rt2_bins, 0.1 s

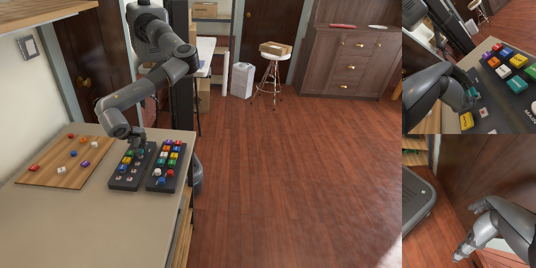R 28 -368 568, -25 1 -97, 97 0 -25, 96, tips 17 -13 122, 29 106 123, 6 107 125, -18 107 121. L 228 567 870, -1 -2 -100, 48 88 -2, 22, tips 17 -27 123, 25 -66 125, 6 -65 125, -13 -42 57. Base. Camera 271 1337 1468, -30 -76 -58, -93 36 1

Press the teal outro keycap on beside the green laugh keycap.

0 128 128 128 128 128 128 0 128 128 128 128 128 128 128 128 128 128 128 128 128 128 128 128 128 128 235 128 128 128 128 128 128 128 128 128 128 128 128 128 128 128
